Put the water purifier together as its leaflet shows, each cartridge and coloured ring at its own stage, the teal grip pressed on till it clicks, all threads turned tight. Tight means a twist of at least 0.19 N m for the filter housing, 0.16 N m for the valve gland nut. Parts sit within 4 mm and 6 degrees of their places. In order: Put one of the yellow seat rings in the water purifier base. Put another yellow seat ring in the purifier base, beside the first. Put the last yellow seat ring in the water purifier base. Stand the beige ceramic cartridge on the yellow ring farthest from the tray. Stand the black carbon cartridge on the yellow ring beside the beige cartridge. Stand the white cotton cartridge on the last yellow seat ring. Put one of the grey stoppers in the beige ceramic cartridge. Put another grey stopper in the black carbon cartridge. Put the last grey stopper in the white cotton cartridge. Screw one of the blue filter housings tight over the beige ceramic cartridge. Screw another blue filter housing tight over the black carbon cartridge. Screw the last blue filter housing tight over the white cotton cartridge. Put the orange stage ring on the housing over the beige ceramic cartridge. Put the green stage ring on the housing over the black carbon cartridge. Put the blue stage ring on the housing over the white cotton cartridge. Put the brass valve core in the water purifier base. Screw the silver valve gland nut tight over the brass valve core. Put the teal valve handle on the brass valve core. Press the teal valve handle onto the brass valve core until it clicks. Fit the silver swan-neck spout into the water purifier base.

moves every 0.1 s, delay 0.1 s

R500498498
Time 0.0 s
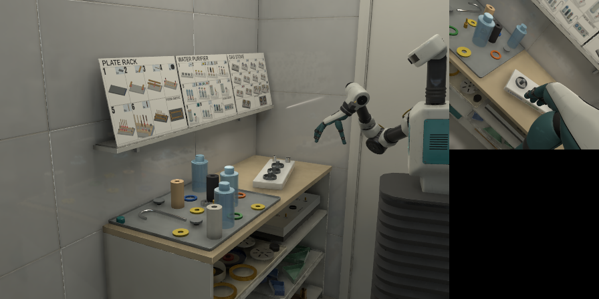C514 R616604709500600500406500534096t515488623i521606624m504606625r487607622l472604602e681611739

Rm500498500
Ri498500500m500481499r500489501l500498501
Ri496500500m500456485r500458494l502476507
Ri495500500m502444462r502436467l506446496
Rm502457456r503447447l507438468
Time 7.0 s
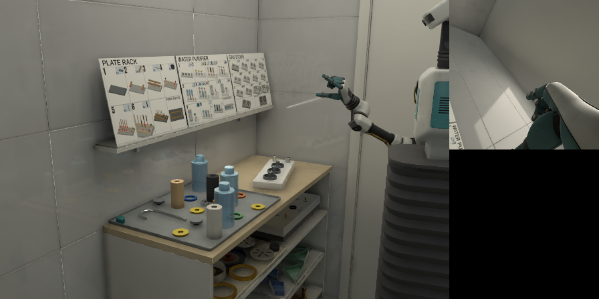C514 R602548709402486516503416446072t515488623i516605624m506544575r490540566l478539560e716614703

R489541509450483482500
R488544505452484482500
R486546501455485481500
R486546493459486481500
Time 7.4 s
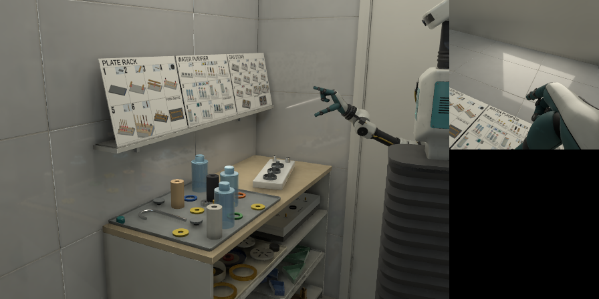C514 R599566712402516491483402511072t515488623i516605624m506544575r490540566l478539560e720615698

R488547488461486481500
R490546481463485481500
R493544475466484480500
R494541469471483479500
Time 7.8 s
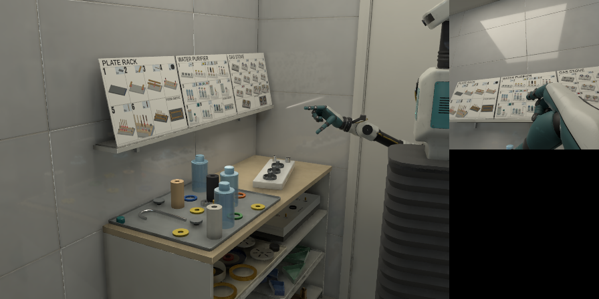C514 R595586706413527459454428551072t515488623i516605624m506544575r490540566l478539560e720617693

R496535467480482479500
R496526469492482481500
R497518476506484484500
R498513483515485487500
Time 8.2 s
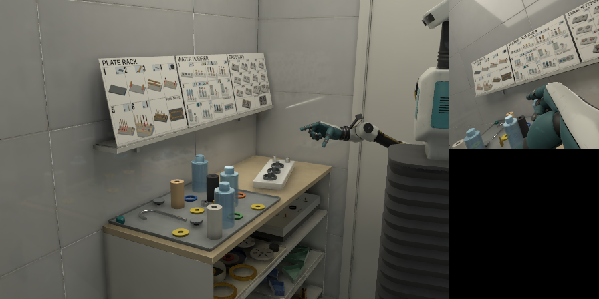C514 R594599692434536434426456550072t515488623i516605624m506544575r490540566l478539560e717618693

R500510489521486489500
R501508495523487490500
R503507499524488491500
R504506502523488492500
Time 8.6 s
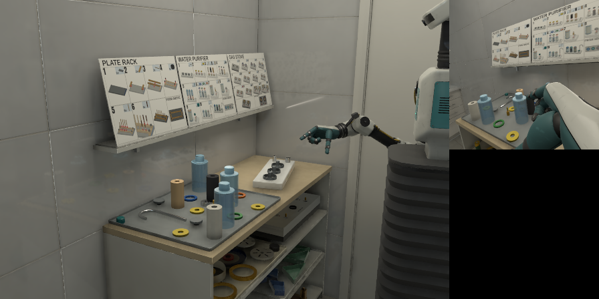C514 R595605689454562437412458523072t515488623i516605624m506544575r490540566l478539560e710617698

R505505503522488493500
R507504505521488493500
R508503507520488493500
R508502508518489493500
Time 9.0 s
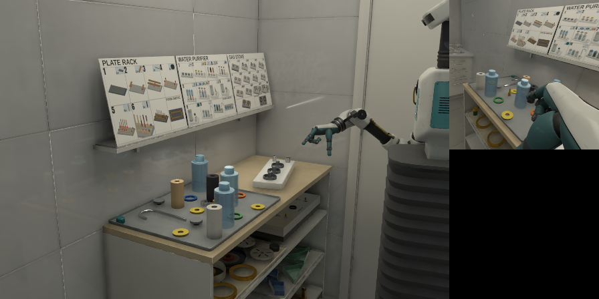C514 R599608691470583453407464496072t515488623i516605624m506544575r490540566l478539560e704615703

R509501509517490493500
R509501509516490494500
R509500510515491494500
R509499510514491494500
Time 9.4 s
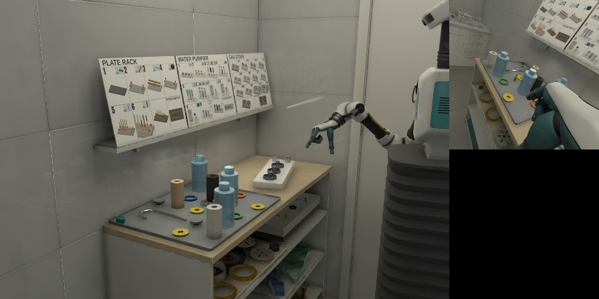C514 R603610696483594470406475476072t515488623i516605624m506544575r490540566l478539560e699614707

R509498510513492494500
R509497509512493495500
R508497509510494496500
R508497508509494496500
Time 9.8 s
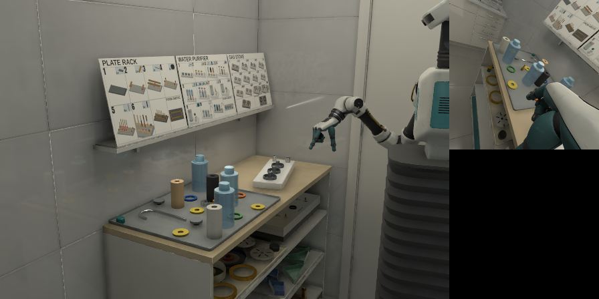C514 R607610701492599485408487463072t515488623i516605624m506544575r490540566l478539560e695612709

R507497507508494496500
R506496506507495496500
R505496505506496497500
R504497504505497498500
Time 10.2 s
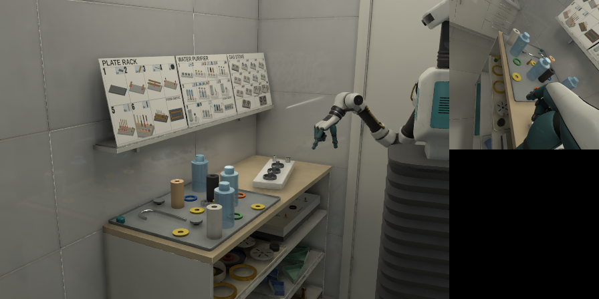C514 R610609705498600495411496455072t515488623i516605624m506544575r490540566l478539560e693611711

R503497502503498498500
R502498501502499498500
hold
hold
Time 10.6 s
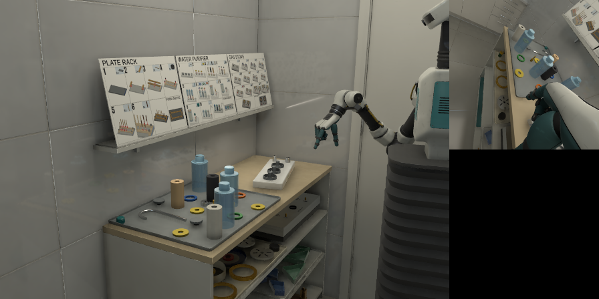C514 R611608706500600500412500453072t515488623i516605624m506544575r490540566l478539560e692610711

hold
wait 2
R499497498
hold
hold
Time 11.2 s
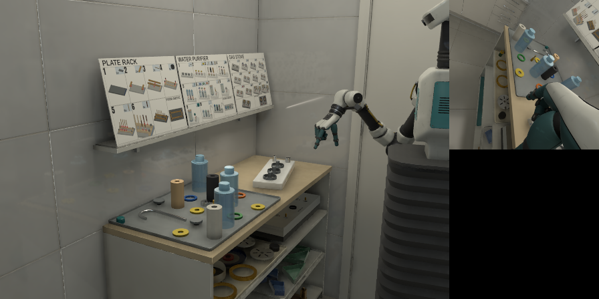C514 R611608706500600500412500453072t515488623i516605624m506544575r490540566l478539560e691610711

hold
R500499498
B505503502
B512507504
B520511506
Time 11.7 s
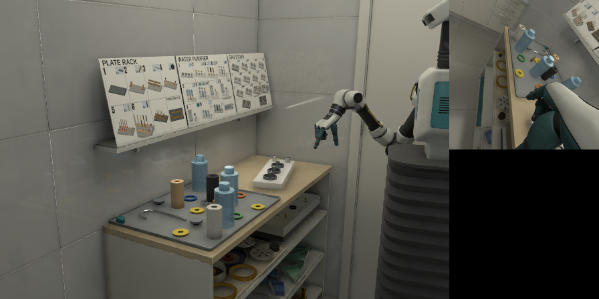C514 R610608706500600500412500453072t515488623i516605624m506544575r490540566l478539560e688610711

B527515509
B533519512
B538522513
B543525514
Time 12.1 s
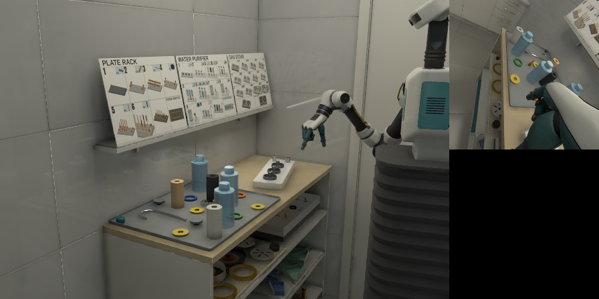C514 R591608700500600500413500450072t515488623i516605624m506544575r490540566l478539560e670611707

B547527516
B549529517
B550529518
B550529517
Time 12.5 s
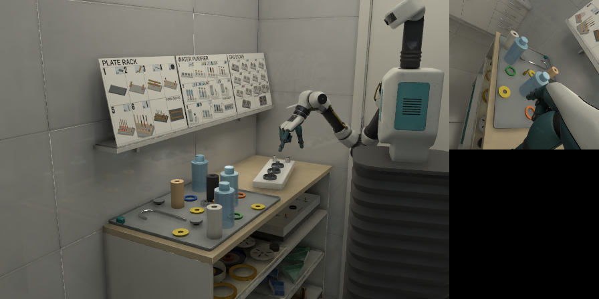C514 R564608691500600500416500446072t515488623i516605624m506544575r490540566l478539560e643611703

B549528517
B547527516
B543524515
B539522513
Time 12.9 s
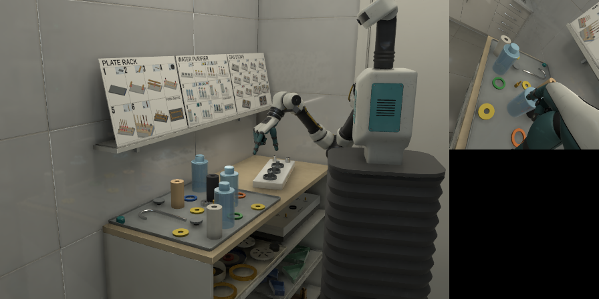C514 R538608681500600500419500442072t515488623i516605624m506544575r490540566l478539560e617610697

B533519511
B526515509
B520511507
B512507504
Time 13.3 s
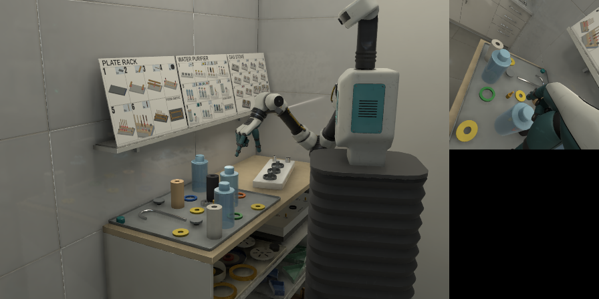C514 R523608674500600500420500440072t515488623i516605624m506544575r490540566l478539560e603610693

hold
hold
R503500499t500501500i500499500
R505511496500498500500t500512501i499489501
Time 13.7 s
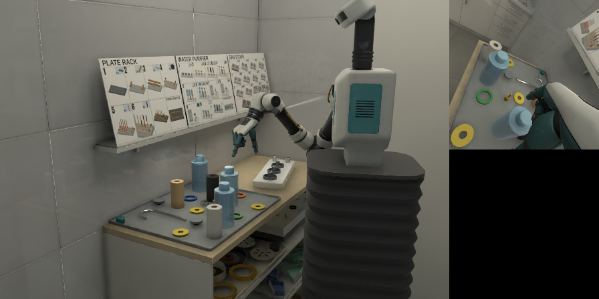C514 R523608674500600500421500439072t515488623i516605624m506544575r490540566l478539560e601610693

R507524492500496500500t500511501
R513539488500495500500t500515501i500485501
R517548486500494501500t500506501i500493501m500500499
R521552486500495501500t500520500i501480500m500500497r500501498l501500498
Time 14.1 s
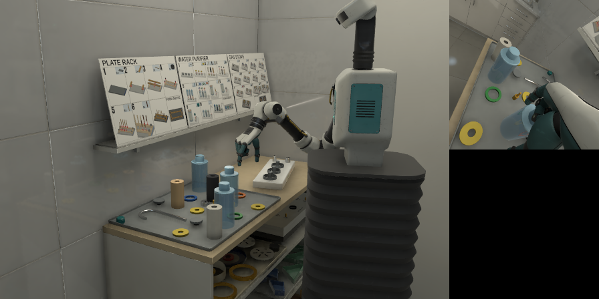C514 R527623671500600499425500434049t515503625i515590625m506544575r490540566l478539560e611615686

R521553486500496501500t500507500i500494500m500500499r500501500l501500500
R519555487501497500500t501521498i501480498m500499498r500501498l501500498
R516554489501497500500t500493500i500508500m500500502r500500501l500500501
R510545492
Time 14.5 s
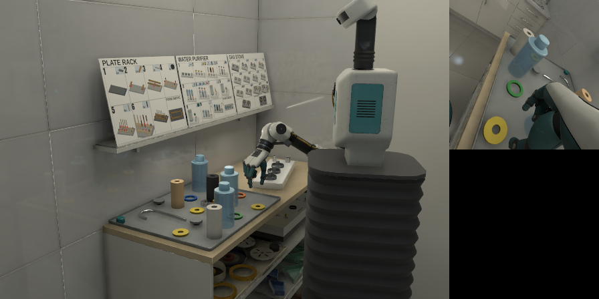C514 R535644666499600500428499431026t516518624i516574625m506543573r490541565l479539558e625620673

R505535496m500500502
R501519498
hold
hold
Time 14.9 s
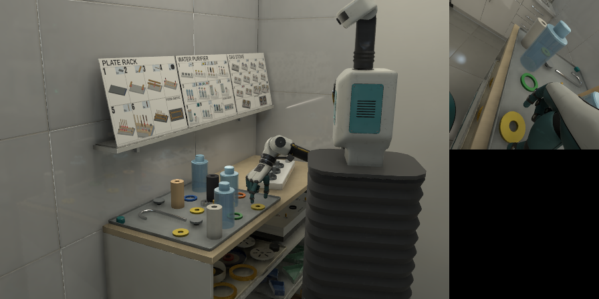C514 R537654665499600500428499430045t515506625i515587626m506544575r490540566l479539560e628621668

hold
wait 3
R498499499
hold
hold
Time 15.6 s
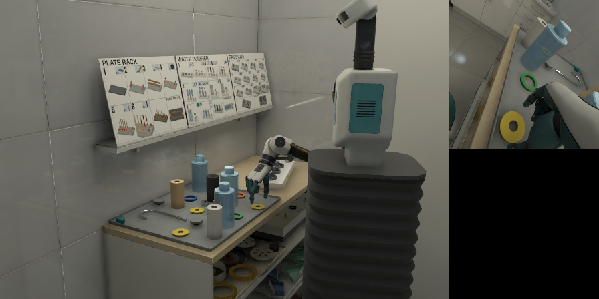C514 R536654665499600500428499430045t515506625i515587626m506544575r490540566l479539560e627622668

hold
R499504499
R498509500
R498514500
R499515499
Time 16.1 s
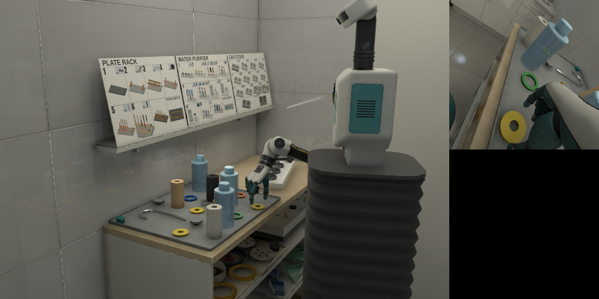C514 R536656665499600500428499430045t515506625i515587626m506544575r490540566l479539560e627622667

R500514499
R500511499
R500506499
R500502499
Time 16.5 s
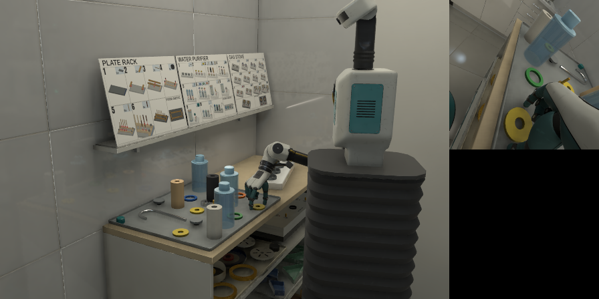C514 R536662665499600500428499430045t515505625i515587626m506544575r490540566l479539560e627622665

Rt500510500i500489500
hold
Ri500489500
Rt500509500i500495500
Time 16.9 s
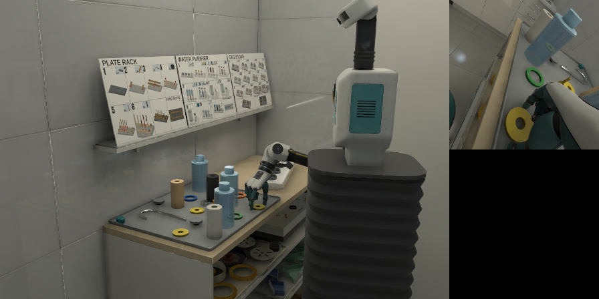C514 R536661665499600500428499430038t515509625i515580626m506544575r490540566l479539560e627622665

Rt500499500i500498500
Rt501503499i501494499m500500498r500500498l500500498
Rm500500497r500500497l501500497
Rt501505499i501493499m500500497
Rt500506500i500494500m500500497r500500497l501501497
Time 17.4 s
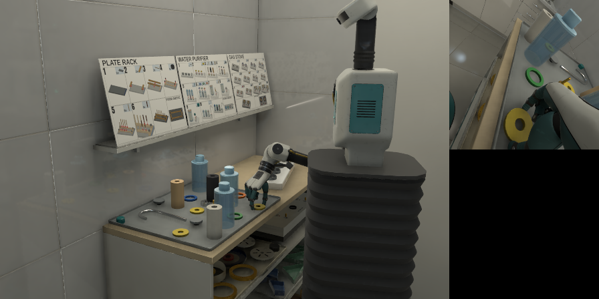C514 R536662665499600500428499430037t515509624i515578625m506544572r490540563l479539557e627622665

hold
Rt500507501i500494500m500500497r500500497l500501498
R500500500
R500492501t501507500i501493499m500500497r500501498l500501498
R500483504
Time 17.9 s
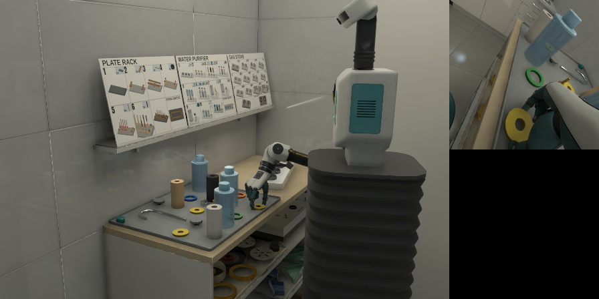C514 R536661665499600500428499430036t515510625i515578626m506544569r490540560l479540555e627622666

R500477519500504500500
R501477536499507500500
R502481550499510500500
R502484557500511500500
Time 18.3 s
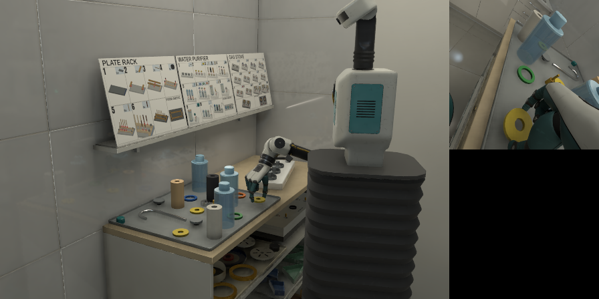C514 R536654675500600499424499435036t515510625i515577625m506544567r490541559l478541553e632614686

R501487559500511500500
R501489558500509500500
R501489558500508500500
R500490559501507501500
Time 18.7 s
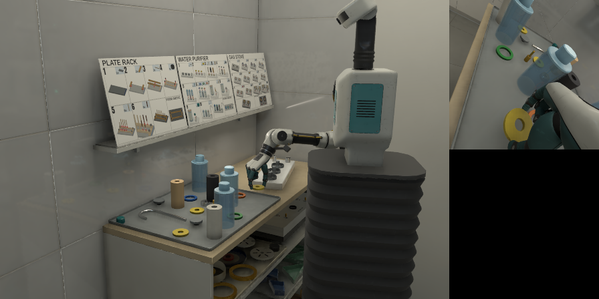C514 R537649699500600499416499446036t515510625i515577625m506544567r490541559l478541553e635591712

R500491559501506500500
R501492559500505500500
R501492559500504500500
R501492560501504501500
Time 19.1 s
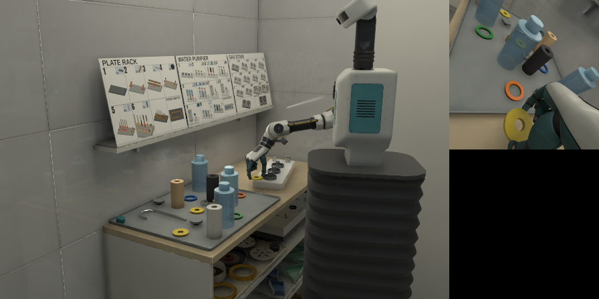C514 R537646723499600499412499453036t515510625i515577625m506544567r490541559l478541553e632573723

R502492560501504500500
R505492558500504500500
R510492558500505500500
R514492556501507500500
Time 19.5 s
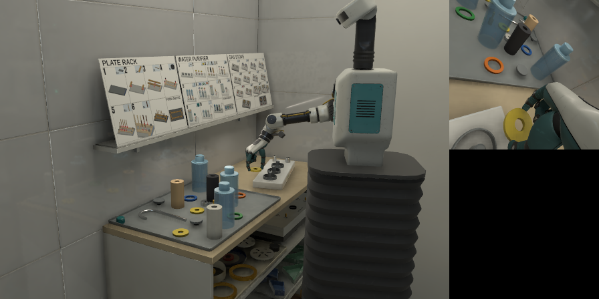C514 R538643747499600499409499458036t515510625i515577625m506544567r490541559l478541553e627572724

R521492554501509499500
R527492552500512499500
R535492547500514500500
R541493541501516500500
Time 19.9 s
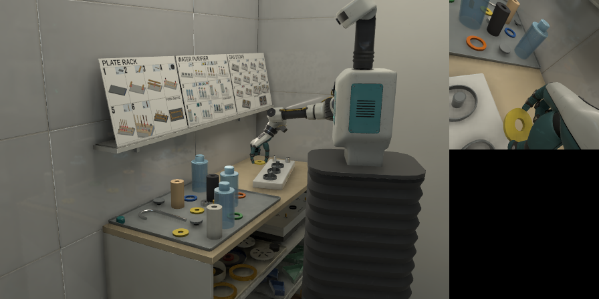C514 R546641769499600499404499471036t515510625i515577625m506544567r490541559l478541553e625568726

R546494537501517500500
R547495534501518500500
R539499526501515500500
R529503518500511499500
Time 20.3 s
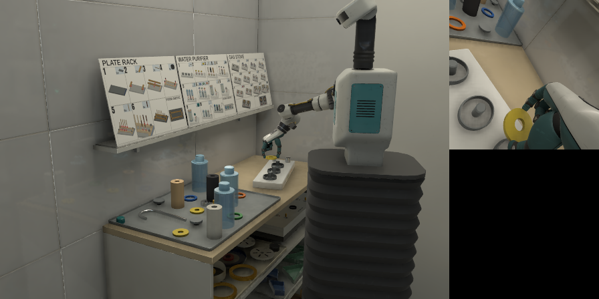C514 R564640785499600500400499494036t515510625i515577625m506544567r490541559l478541553e628556729

R515503508
R505500501500502500500
hold
hold
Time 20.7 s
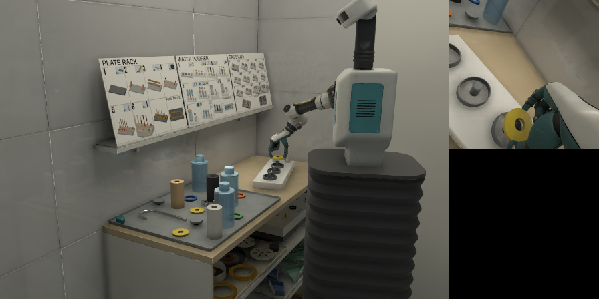C514 R569641789499600500400499501036t515510625i515577625m506544567r490541559l478541553e628557728

R501497496
hold
R501497497
hold
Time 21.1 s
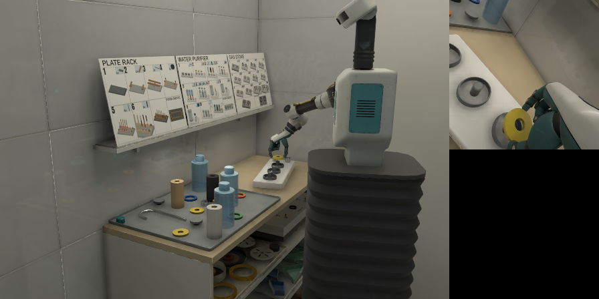C514 R569641789499600501400499501036t515510625i515577625m506544567r490541559l478541553e629557729

hold
hold
R501496495
hold
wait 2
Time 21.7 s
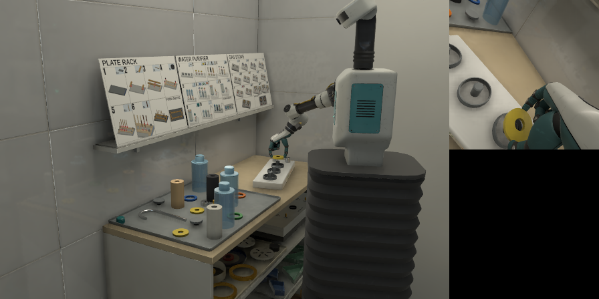C514 R569641789499600500400499501036t515510625i515577625m506544567r490541559l478541553e629555729

R501502498500500499500
R500508499499500498500
R499513498
R499514497
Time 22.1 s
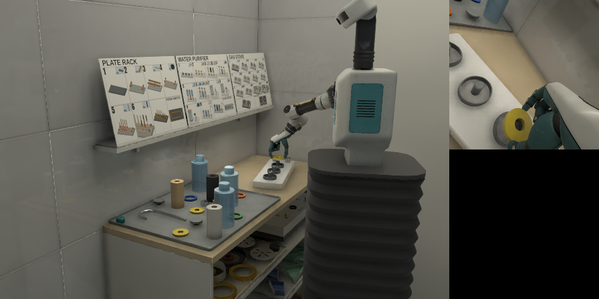C514 R569644789500600499400500501036t515510625i515577625m506544567r490541559l478541553e628563727

R501513497
R501510497
R501505497
hold
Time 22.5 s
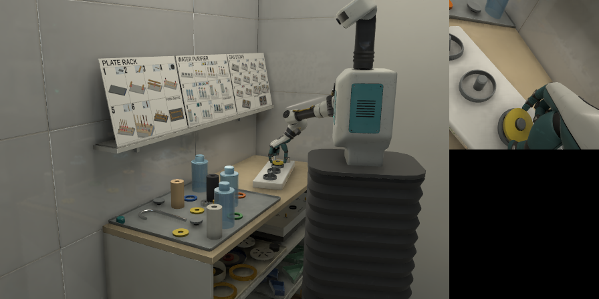C514 R569649789501600499400501501036t515510624i515577625m506544567r490541559l478541553e626569726

hold
hold
Rt500503500i500497500
Rt500499500i500499500
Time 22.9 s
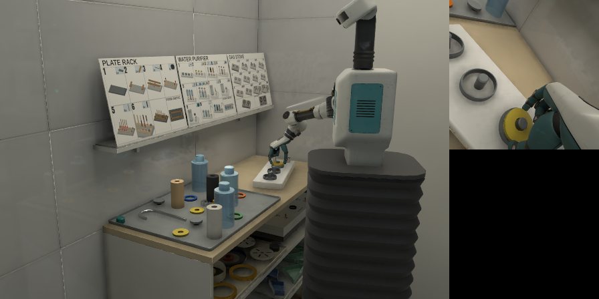C514 R569650789501600499400501501036t515510624i515578625m506544567r490541559l478541553e626569726

Rt500498500i500502500
Rt500496500i500504500
Rt500494500i500509500m500500502r500500502l500499501
Rt500498500m500500504r500499504l500499504
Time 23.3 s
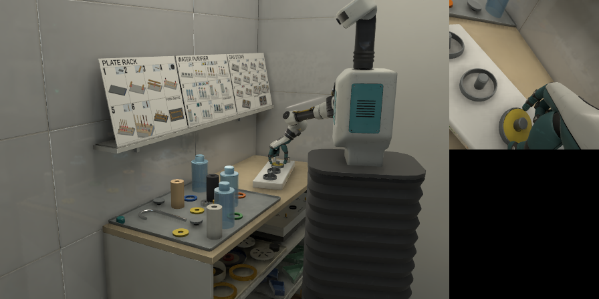C514 R569650789501600499400501501040t515507624i515581625m506544567r490541559l478541553e626569726

Rm500500505r500499505l500499504
Rm500500505l500499504
R499490497r500500502
R499478497r500500502
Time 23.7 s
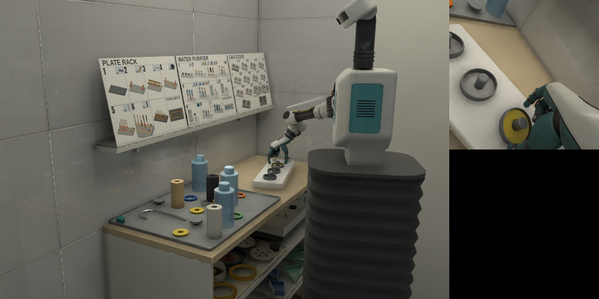C514 R569649789501600499400501501045t515506624i515587625m506543573r490540564l478539558e626568726

R490470489500495500500m500500501l501500501
R476471476500487500500
R463478466500481500500
R459483463500479500500
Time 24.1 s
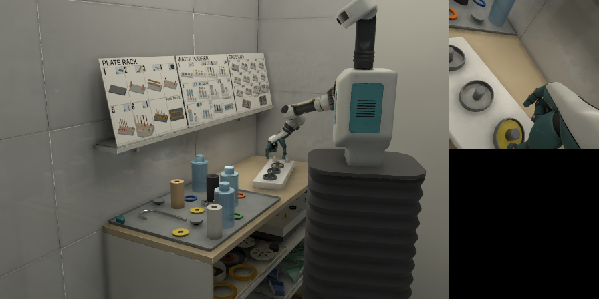C514 R563640784501600499401501490045t515506624i515587625m506543574r490540566l479539559e627559728

R457487461500480500500
R457489460500481501500
R458490458500483501500
R459491456500485500500
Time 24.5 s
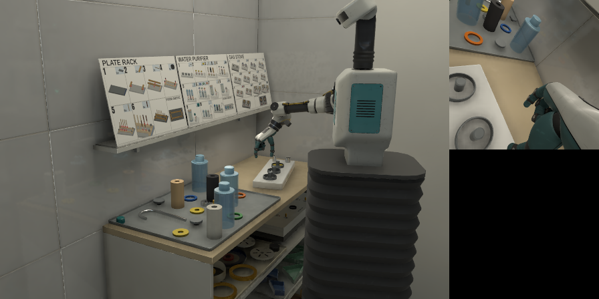C514 R546636769500600500407500463045t515506624i515587625m506543574r490540566l479539559e623569726

R460491453500487500500
R462491453500490500500
R463491451500493501500
R464492450499495501500
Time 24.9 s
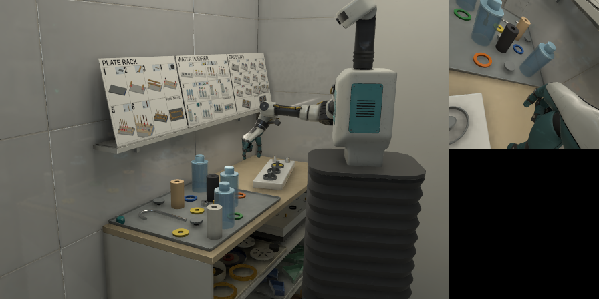C514 R530632751501600500414500448045t515506624i515587625m506543574r490540566l479539559e615580722

R465492450499497500500
R467492449500497500500
R468492448500496500500
R469493447500496500500
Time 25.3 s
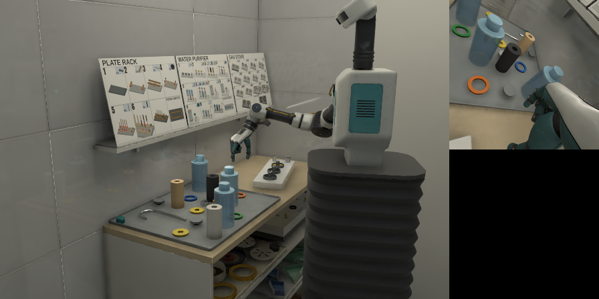C514 R517630731500600500417500444045t515506624i515587625m506543574r490540566l479539559e606592713

R469493448500496500500
R469493447500495501500
R470492448500494501500
R471493447500494500500
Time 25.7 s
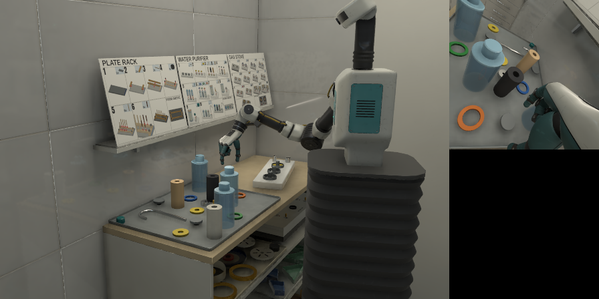C514 R504628710500600499421499439045t515506624i515587625m506543574r490540566l479539559e592602699

R471493446500494500500
R472493446500493500500
R472494446500493500500
R472496446500493500500
